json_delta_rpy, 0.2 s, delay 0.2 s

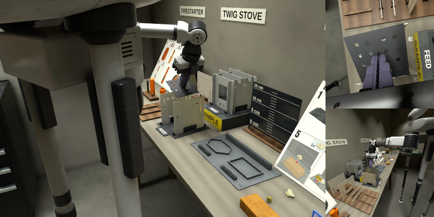R 669 125 196, 15 39 -91, 93 -37 0, 2. Base. Camera -136 -484 520, 68 62 -39, 65 -75 -4

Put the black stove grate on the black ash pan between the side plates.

{"arm": {"position": {"x": -0.5, "y": 0.0, "z": -8.4}, "grip": 0.00}}
